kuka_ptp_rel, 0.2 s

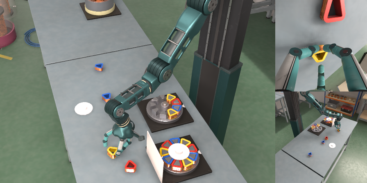R joints 0 38 46 9 -104 13, 585 20 38, 32 1 -95, 92 -23 31, 44, tips 0 -14 153, 12 7 152, -55 31 153. Torso joints 812. Base. Camera 1229 840 1296, -51 -55 -66, -74 68 0

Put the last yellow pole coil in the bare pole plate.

PTP_REL {A1 0.14, A2 1.06, A3 -4.24, A4 -0.16, A5 3.12, A6 -0.66}
